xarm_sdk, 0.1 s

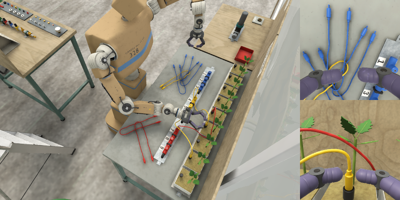R 659 -164 992, 99 17 -1, 17 -99 0, 15, tips 0 -17 131, 0 15 130. L 359 329 1035, 7 0 -100, 94 35 7, 18, tips 0 17 130, 0 -17 131. Base. Camera 634 -775 2083, -27 45 -85, 86 51 0
right.set_servo_cartesian([659.2, -164.4, 992.5, -173.0, -89.7, 2.8])
right.set_gripper_position(102)
right.move_thumb(0.0, -16.9, 130.6)
right.move_index(0.0, 14.8, 130.2)
left.set_servo_cartesian([359.3, 329.2, 1034.7, 176.1, 1.3, 110.3])
left.set_gripper_position(121)
left.move_thumb(0.0, 17.5, 130.1)
left.move_index(0.0, -17.2, 130.5)
base.move(0.0, 0.0, 0.0)

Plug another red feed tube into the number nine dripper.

right.set_servo_cartesian([625.0, -185.8, 1017.2, -184.6, -85.5, 17.9])
right.set_gripper_position(129)
right.move_thumb(0.0, -18.7, 129.7)
right.move_index(0.0, 16.9, 130.2)
left.set_servo_cartesian([359.4, 329.1, 1034.7, 176.1, 1.3, 110.3])
left.set_gripper_position(123)
left.move_index(0.0, -17.4, 131.0)
base.move(0.0, 0.1, 0.0)
